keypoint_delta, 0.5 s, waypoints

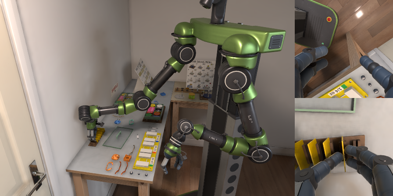R -360 854 1216, 0 100 0, -17 0 -99, 3, tips 0 -10 146, 12 10 147, -12 10 147. L 116 796 862, 0 100 0, -83 0 -56, 52, tips 0 35 145, 12 -34 147, -12 -34 147. Base. Camera 893, 0 42 91, 100 1 0

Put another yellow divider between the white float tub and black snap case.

R500484500499500496500500504t500514494i500488495m500489495 L500500500496500497504500502t500500500i500500500m500500500 B500500500
